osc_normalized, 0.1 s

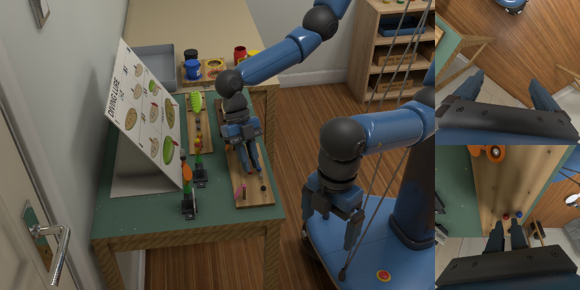R 533 52 45, -9 49 -87, -98 -19 0, 18. L 478 376 132, 0 0 -100, -42 91 0, 94. Camera 814 897 814, -18 -77 -62, -96 26 -5

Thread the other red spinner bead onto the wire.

[-0.002, 0.003, -0.032, 0.000, 0.000, 0.000, 0.62, 0.000, 0.000, 0.000, 0.000, 0.000, 0.000, -1.00]
